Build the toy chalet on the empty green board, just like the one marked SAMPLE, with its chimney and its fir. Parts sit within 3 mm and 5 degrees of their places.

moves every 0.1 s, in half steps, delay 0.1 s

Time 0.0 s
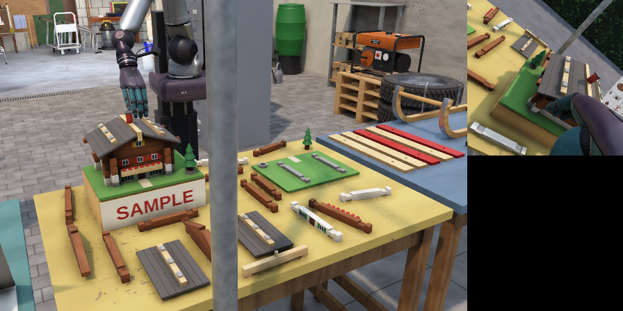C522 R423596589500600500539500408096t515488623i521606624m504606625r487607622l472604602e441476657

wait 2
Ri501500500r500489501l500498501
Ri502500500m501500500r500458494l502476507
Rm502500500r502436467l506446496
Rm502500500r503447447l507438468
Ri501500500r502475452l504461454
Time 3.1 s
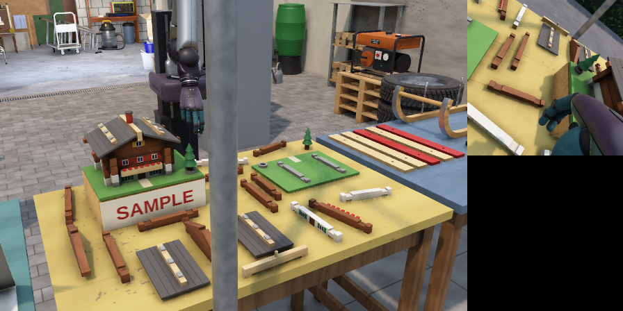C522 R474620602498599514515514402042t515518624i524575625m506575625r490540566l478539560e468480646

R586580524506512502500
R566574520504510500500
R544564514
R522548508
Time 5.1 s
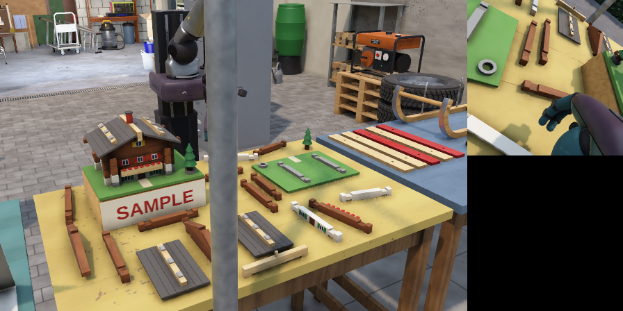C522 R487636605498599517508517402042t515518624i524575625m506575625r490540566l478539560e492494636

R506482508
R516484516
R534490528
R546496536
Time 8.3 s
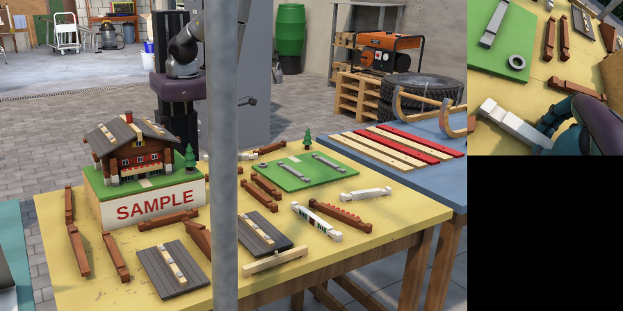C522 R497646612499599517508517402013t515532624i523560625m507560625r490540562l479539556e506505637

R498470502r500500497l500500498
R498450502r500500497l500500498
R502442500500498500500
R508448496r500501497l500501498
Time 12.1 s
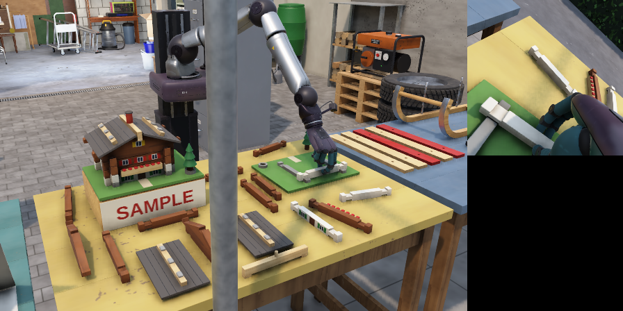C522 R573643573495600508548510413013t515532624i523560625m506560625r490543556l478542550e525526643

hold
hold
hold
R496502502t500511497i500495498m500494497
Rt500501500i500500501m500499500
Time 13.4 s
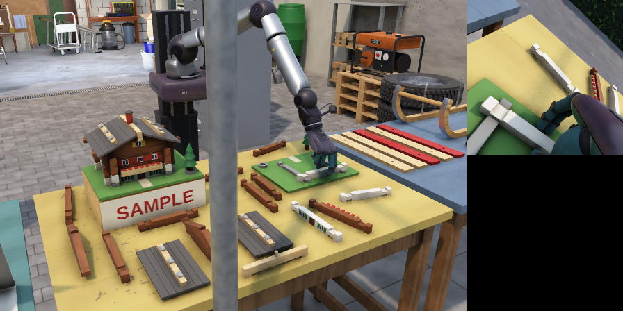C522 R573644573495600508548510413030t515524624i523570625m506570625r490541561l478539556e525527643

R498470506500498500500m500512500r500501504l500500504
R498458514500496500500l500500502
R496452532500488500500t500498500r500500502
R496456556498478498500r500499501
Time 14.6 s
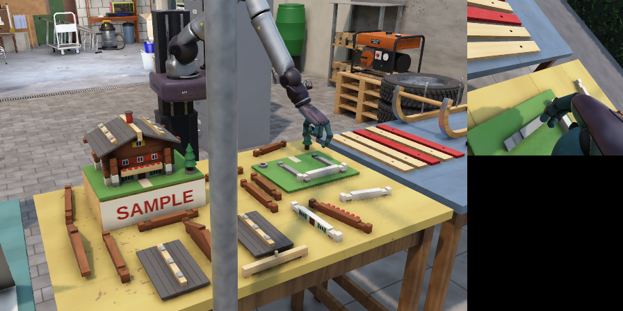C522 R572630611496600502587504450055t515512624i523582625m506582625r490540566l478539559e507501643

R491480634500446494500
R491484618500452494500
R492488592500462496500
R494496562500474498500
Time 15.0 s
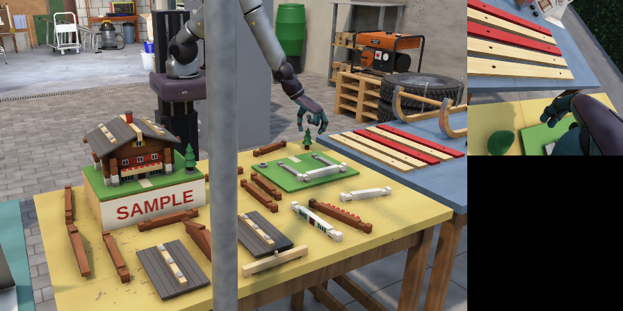C522 R571627634500600499598500481055t515512624i523582625m506582625r490540566l478539559e501498641

R496504538502484498500
R498510518
R498510508
R498506502
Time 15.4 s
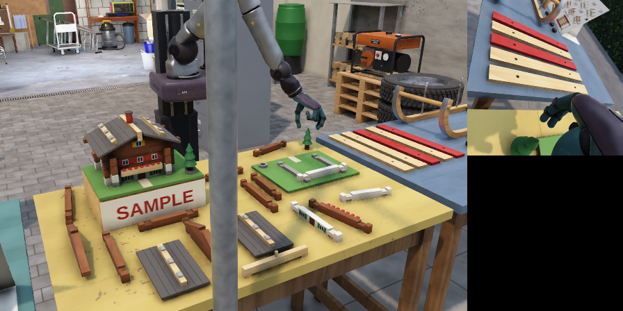C522 R571629639500600500599500488055t515512624i523582625m506582625r490540566l478539559e501499639

hold
hold
hold
R496514500t500505500i500495500m500495500
R496530500
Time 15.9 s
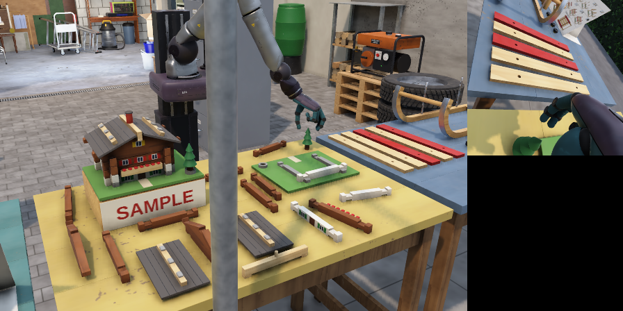C522 R571629639500600500599500488054t515512624i523581625m506581625r490540566l478539559e502500639

R498544500t500505500i500495500m500495500
R498550500t500504500i500495500m500495500
R498546500t500504500i500495500m500495500
R496540500t500504500i500495500m500495500
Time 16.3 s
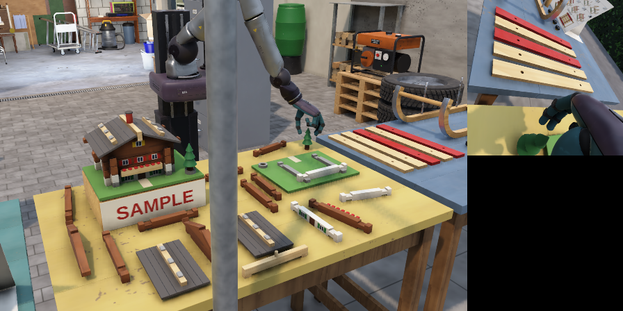C522 R571637639500600500599500488041t515518624i523574625m506574625r490540566l478539559e506505636

R496530502t500504500i500495500m500495500
R498520502t500504500i500495500m500495500
Rt500504500i500495500m500495500
Rt500504500i500495500m500495500
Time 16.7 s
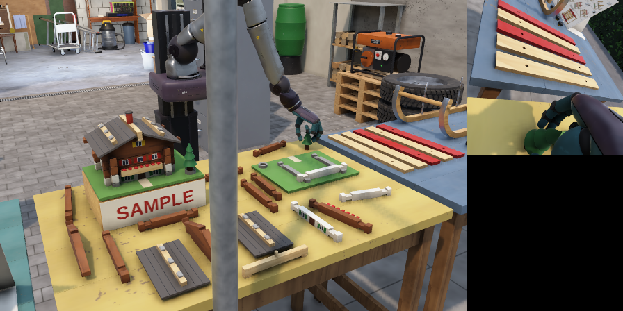C522 R571641639500600500599500488031t515522624i523569625m506569625r490540566l478539559e509509635

Rt500504500i500495500m500495500
Rt500504500i500495500m500494500
Rt500501500i500499500m500499500
R496500500t500506498i500498499m500498498r500500499l501500499
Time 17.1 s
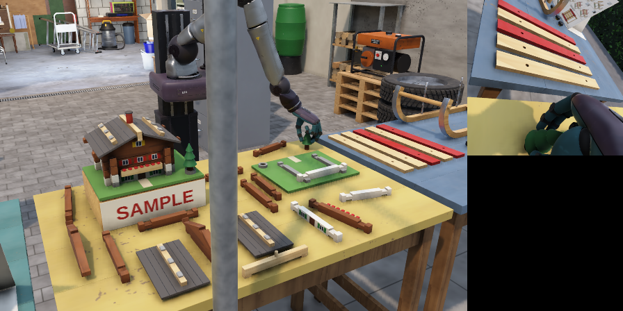C522 R571641639500600500599500488025t515524625i524564626m506564626r490540566l478539559e509509635

Rt500509498i500498499m500497498r500500497l501500497
hold
Rt500509499i499496499m500495499r500500497
R498498502r500500497l501500497
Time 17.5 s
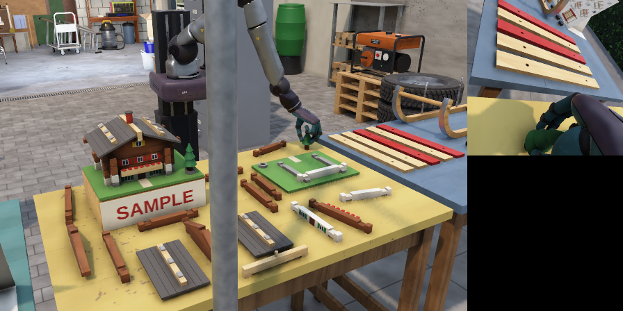C522 R571642639500600500599500488024t515526624i524565625m506565626r490540563l479539556e509509635

R498490502
R498480500m500495498r500500497
R494470496t501508498r500501497l500501498
R488466490
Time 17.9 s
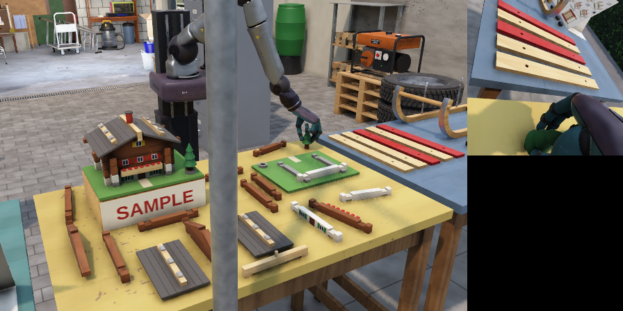C522 R571639638500600500599500488024t515525625i523564625m506565626r490540560l479539554e508507635

R472468474500498500500
R454472456i500496499r500501498l500501499
R432476432500496500500
R416478416500496500500
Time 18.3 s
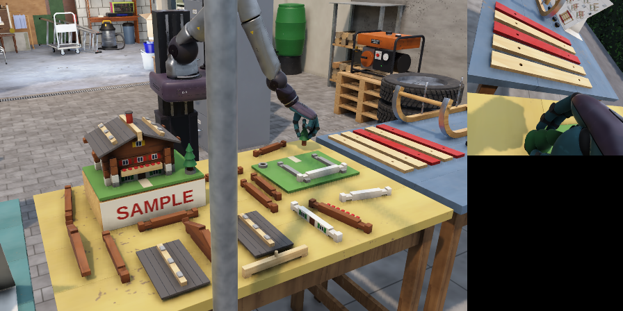C522 R563634630500600500599500489024t516525624i524564625m507565625r490542557l479541552e499503629

R404480404500494500500
R400480400500494500500
R398482398
R398484398500494500500
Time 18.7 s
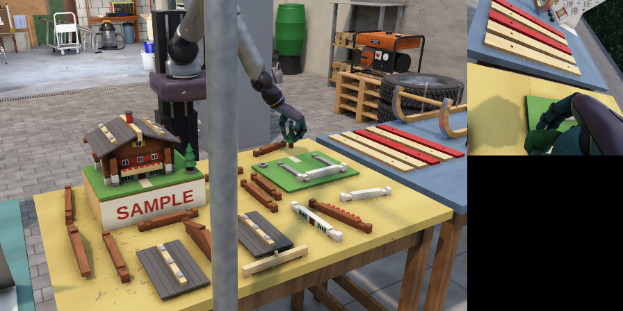C522 R546631614500600500600500492024t516525624i524564625m507565625r490542557l479541552e477503614

R398484398
R400484398500494500500
R408486406
R420488420500496498500
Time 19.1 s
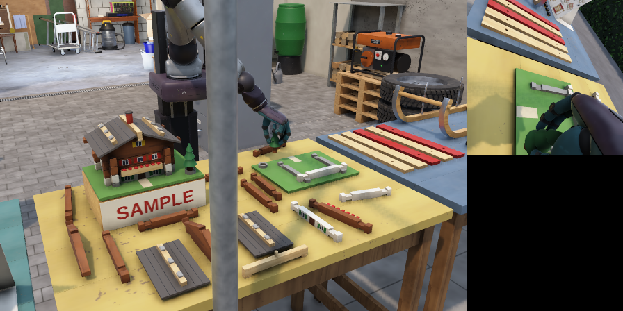C522 R532629600500600500600500495024t516525624i524564625m507565625r490542557l479541552e448510603

R442494442
R462500462
R482506482
R492510494
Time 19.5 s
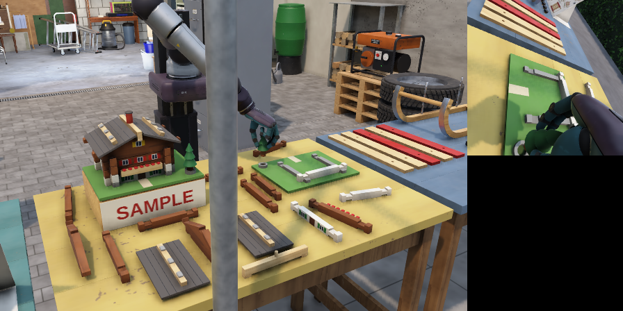C522 R524629592501600500600499496024t516525624i524564625m507565625r490542557l479541552e433517601

R498508500
hold
hold
hold
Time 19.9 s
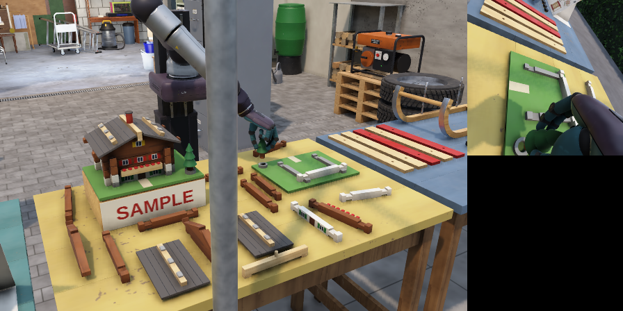C522 R524630592501600500600499496024t516525624i524564625m507565625r490542557l479541552e433518600

hold
hold
hold
R500500502
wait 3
R502504502500500502500
R506512502500498504500
R506524502
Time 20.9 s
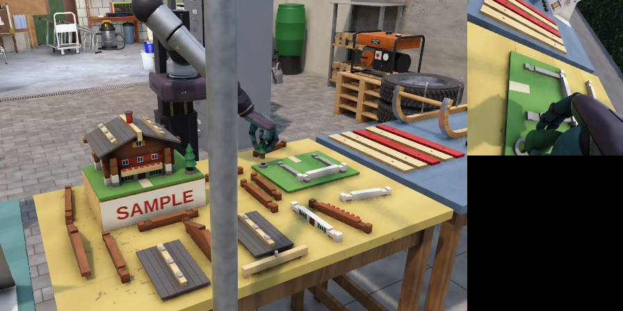C522 R525632592499600500600501497024t516525624i524564625m507565625r490542557l479541552e435518600

R502532502
R500530504500500502500
R498522502
R498516502
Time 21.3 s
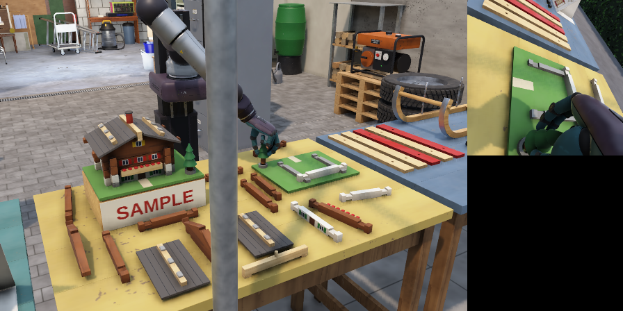C522 R525636592498600500600502497024t516525624i524564625m507565625r490542557l479541552e438520598

R498514502
R498512502
R498508502
hold
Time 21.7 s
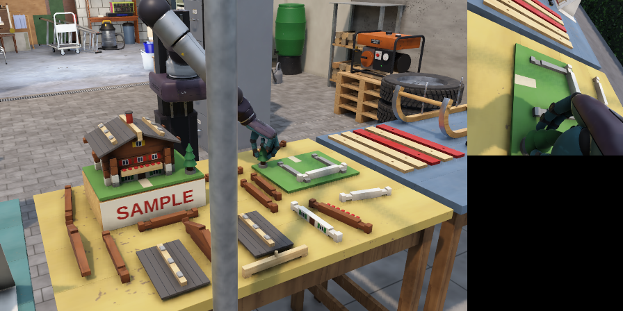C522 R525638592498600500600502497024t516525624i524564625m507565625r490542557l479541552e439521597

hold
Rt502509498r499501499l500501499
hold
hold
Rt500504499i500498499m500498499
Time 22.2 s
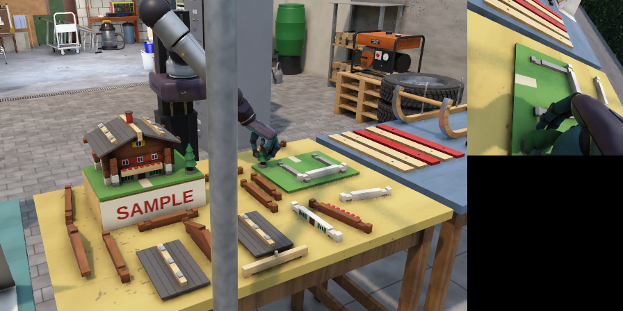C522 R525639592498600500600502497024t516525624i524564625m507565625r490542556l478542551e439521597

R500496502t499500500i500499500m500500501r501499501l500499501
Rt499498500i500502500m500502500
Rt500496500i500505500m500504500
Rt500495500i500508500m500507499r500500502l500500502
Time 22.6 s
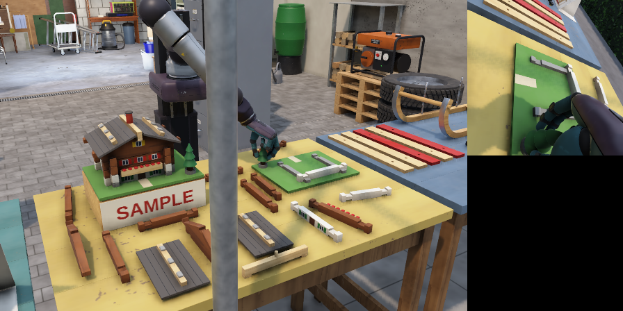C522 R525638592498600500600502497027t516523625i524565625m507566626r491541557l478541552e439521597

R498498500t500497500i500506500r500499504l501498503
Rt499500500l501498505
Rr500498504l501499504
R498494502t499498500i500504500m500504500r500499503l500500503
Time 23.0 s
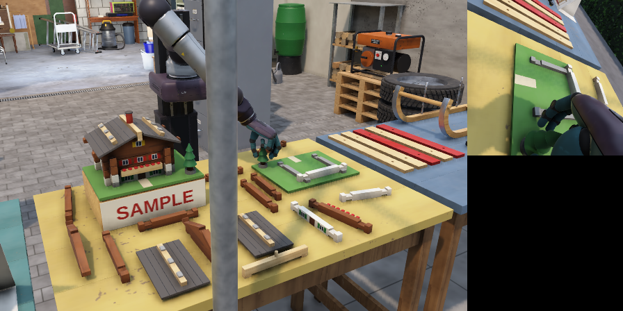C522 R525638592498600500600502497036t515521625i524572625m507572625r491540562l479539557e439521597

R498486502t500497500l500500502
R498468502r500500502l500500502
R500448502
R500430500r499500502
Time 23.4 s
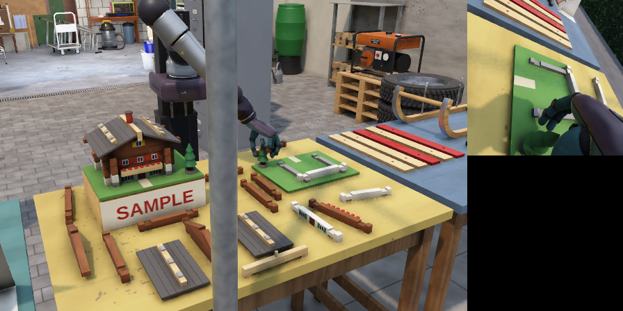C522 R525634592498600500600502497043t515518625i524576625m507576625r491540564l479539559e437518599

R500420500
R496428492r500501501
R492446480500496500500r500501501
R488470456498492502500
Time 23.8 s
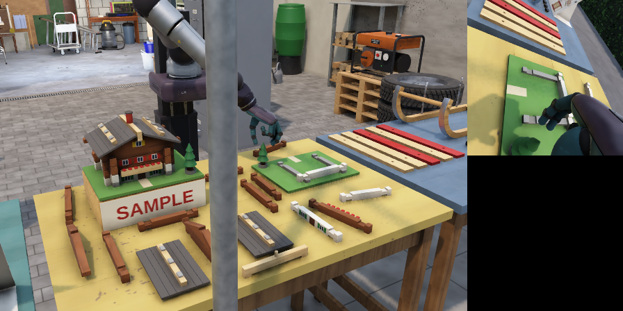C522 R525623591498600500600502497043t515518625i524576625m507576625r490540566l479539559e432513603

R480488428494488504500
R474502402492486506500
R467512386490482506500
R465518378488480506500
